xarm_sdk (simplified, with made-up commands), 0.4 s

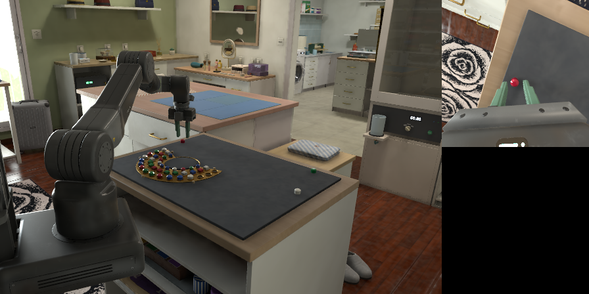R 503 632 48, 5 5 -100, 75 -66 0, 33. Base. Camera 40 -846 533, 38 86 -33, 92 -39 2
arm.set_servo_cartesian([503.2, 632.2, 47.6, 180.0, -3.9, 48.9])
arm.set_gripper_position(258)
base.move(0.0, 0.0, 0.0)

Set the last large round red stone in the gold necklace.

arm.set_servo_cartesian([502.0, 633.9, 28.8, 180.0, -4.0, 48.8])
base.move(0.1, -0.1, 0.0)
